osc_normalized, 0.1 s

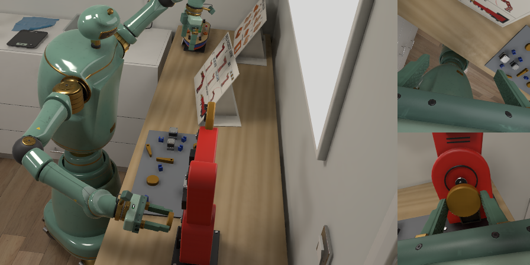R 578 -618 123, 98 13 -18, 13 -99 0, 55. L 440 176 342, -14 -2 -99, 48 -88 -5, 110. Base. Camera 808 -1513 1128, -14 80 -59, 97 21 6

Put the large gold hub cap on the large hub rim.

[0.024, 0.003, 0.017, 0.012, -0.074, -0.002, 0.19, 0.000, 0.000, 0.000, 0.000, 0.000, 0.000, -1.00, 0.000, 0.000, 0.000]
